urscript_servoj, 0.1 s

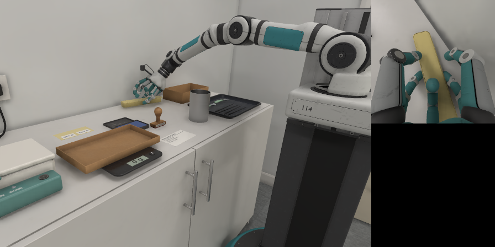R joints 98 75 41 -136 -56 -126, 87 -808 34, 54 -32 -78, -84 -18 -51, 51, tips 0 -51 147, 48 -15 146, 18 23 152, 12 -17 93, -27 -11 152. Torso joints 702. Camera 887 68 354, -75 -56 -35, -62 79 5
servoj([1.7184, 1.3105, 0.7092, -2.3690, -0.9797, -2.2047])
rq_move(172)
set_thumb([0.000, -0.051, 0.147])
set_index([0.048, -0.015, 0.146])
set_middle([0.018, 0.023, 0.152])
set_ring([0.012, -0.017, 0.093])
set_little([-0.027, -0.011, 0.152])
set_torso([0.702])

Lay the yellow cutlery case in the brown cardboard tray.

servoj([1.7171, 1.2008, 0.8377, -2.3608, -0.9653, -2.2189])
rq_move(196)
set_index([0.048, -0.016, 0.147])
set_middle([0.010, 0.015, 0.148])
set_little([-0.016, -0.004, 0.148])
